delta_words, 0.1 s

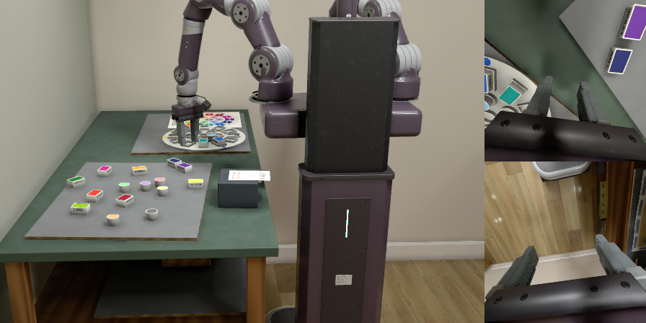R 294 560 2069, 0 100 0, -100 0 -4, 94. L -183 564 1892, 0 100 1, -78 0 -63, 42. Base. Camera 637, 0 32 95, 100 0 0

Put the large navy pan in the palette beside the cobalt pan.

R right 0 tipaway 0 L left 20 near 46 ccw 2 B500500500
